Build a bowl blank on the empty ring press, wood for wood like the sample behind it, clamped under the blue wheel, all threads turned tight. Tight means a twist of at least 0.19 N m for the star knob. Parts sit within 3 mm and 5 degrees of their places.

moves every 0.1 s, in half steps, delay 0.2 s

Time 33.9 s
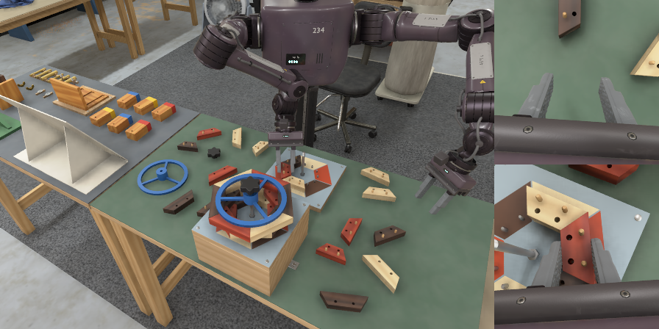C541 R523696461497581441400500504032e476594472 L613685411461591489473500596052e656599490

R498504501499500498510
R498504501500500500509
R498504501500500500500
hold
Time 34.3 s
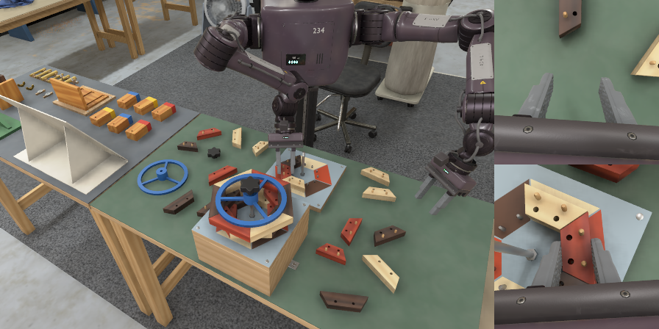C541 R523697461498581441400500504032e477594472 L613686411461591489473500596052e656599490

hold
hold
hold
R500492503
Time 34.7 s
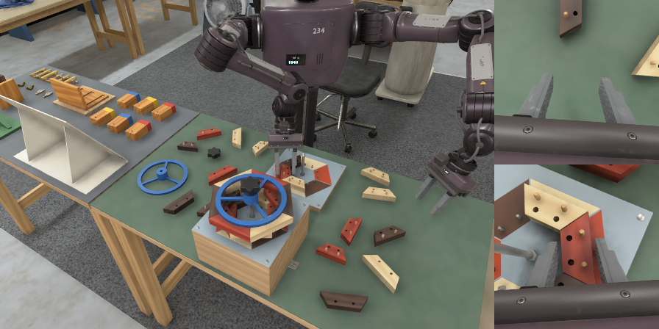C541 R523697460497581441400500504041e477594472 L613686411461591489473500596052e656599490

R500480503500500500511
R500452503e488448517
R498422504e488410534 L500502503
R497406502e486388551 L500506503
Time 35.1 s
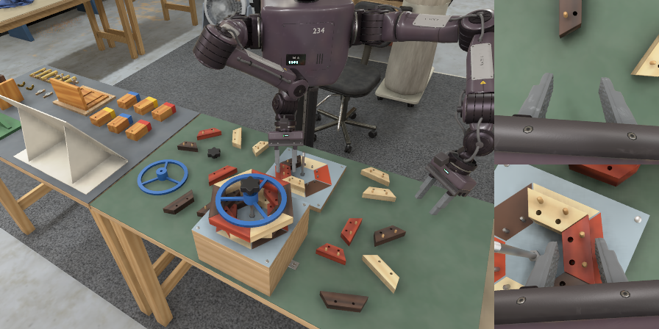C541 R523693460497581441400500504041e476593473 L613686411461591489473500596052e656599490

R495408504e469400559 L500512503
R480434503504498499500e433444553 L500518503
R458468501512496499500e394494545 L500522503
R432514499519494498500e370534543 L497520500
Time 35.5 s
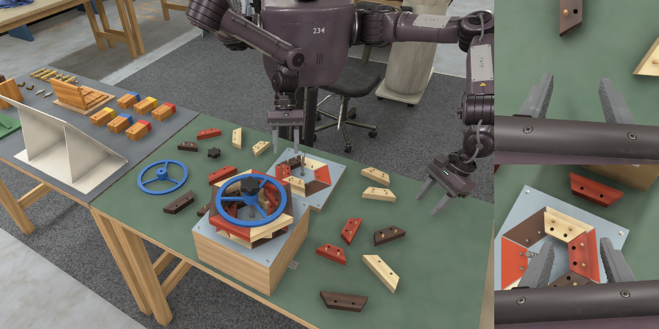C541 R523673461498581441400500504052e473572482 L614687411461591489473500596052e656600490

R413554501524494499500e363562548 L497518500
R420580503522494499500e383590541 L498514501
R440590503516494501500e411608528 L500508503
R464572502508496501500e448584517
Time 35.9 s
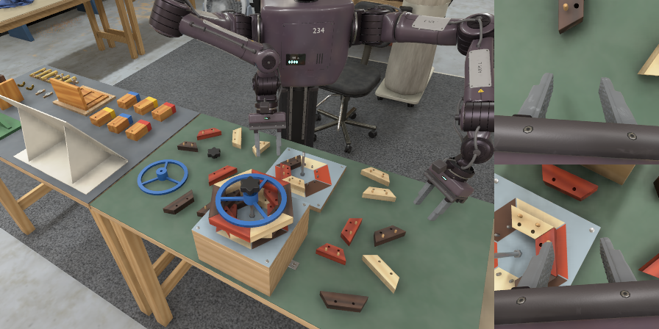C541 R507678460501589454400501500052e447578492 L614692410461591489473500596052e655601489

R485544504e476548508
R497520502
hold
L500502503
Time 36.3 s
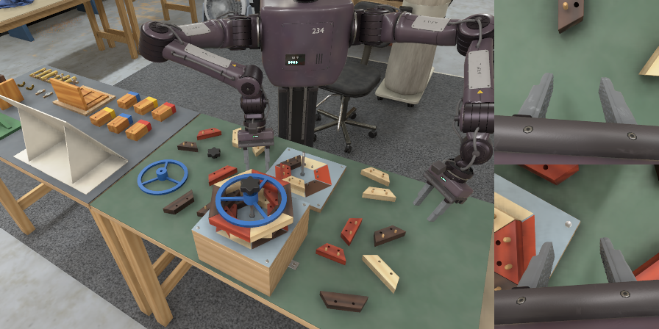C541 R501692461501592460400500497052e433596496 L614692410461591489473500596052e655602489

hold
hold
B500502496
B499508486
B499514475
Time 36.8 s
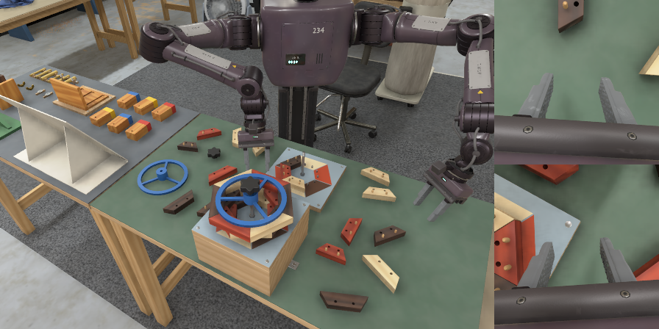C541 R501692460501591459400500497052e433597496 L614692410461591489473500596052e655602489

B498520464
B498525455
B498530446
B498534438
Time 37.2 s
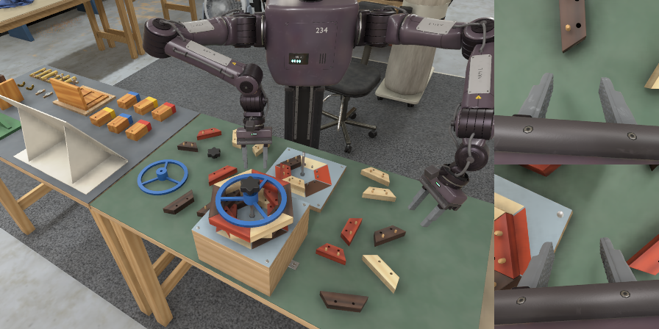C541 R499692465498591459400500506052e435597504 L607692405460591493482500598052e655602482

R501502502 B498538432
B498540428
B498541425
B498542424
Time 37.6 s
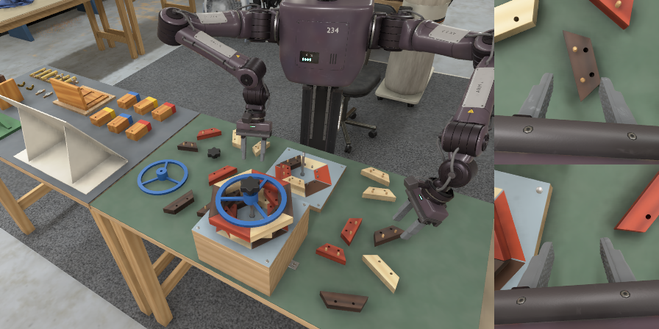C541 R497692476490591461403500526052e441597526 L591692396459591501501500600052e654602462

B498542425
B498540427
B498538430
B498535436
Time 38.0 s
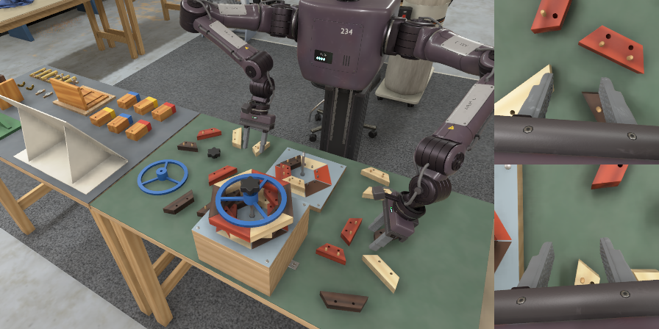C541 R498692489481591464412500548052e455597550 L570692389461591510525500597052e647602439

B498531444
B498526452
L500500503 B499521461
B499516471
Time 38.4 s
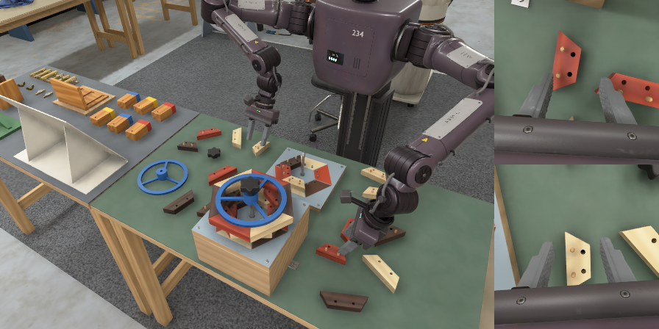C541 R500692499474591468423500564052e471597568 L553692387463591517543500590052e636602421

B499510482
hold
hold
hold
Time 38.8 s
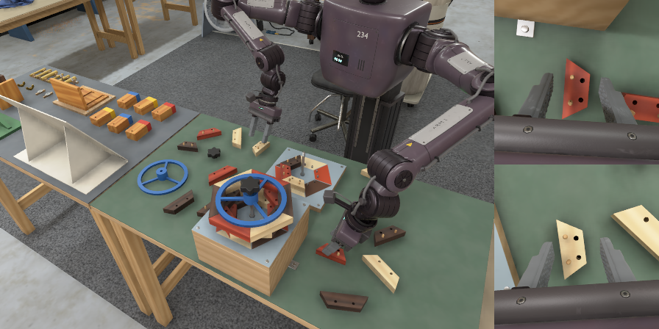C541 R502692503472591471428500569052e479597576 L545692387465591520550500587052e630602413

hold
hold
hold
R506510498500496500500
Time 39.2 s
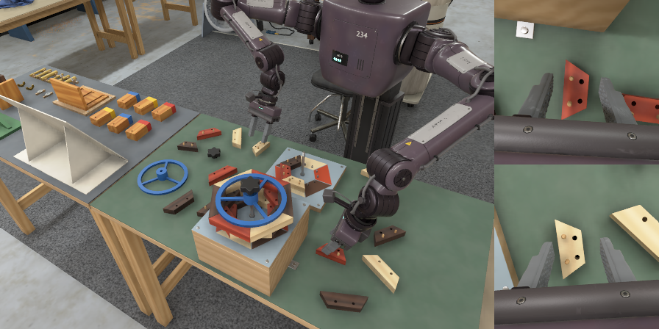C541 R501692503472591470428500569052e479597576 L545692388465591520550500587052e630602413

R509522496500492500500
R508532497500494500500 L500500503
R503538498500496500500
R503536500
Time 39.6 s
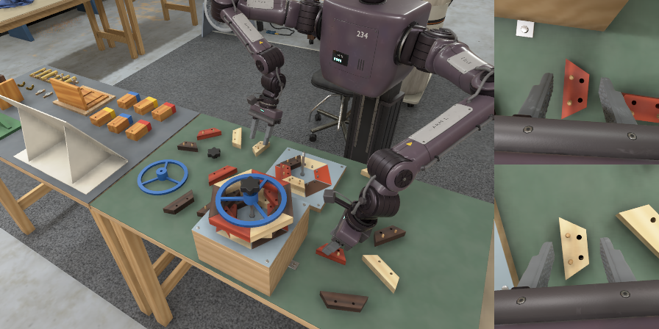C541 R502694502473591470426500567052e479598575 L545692388465591520549500587052e630602413

R501526502498500501460e497520500
R502514503498500501460
R500506503500500500460
hold
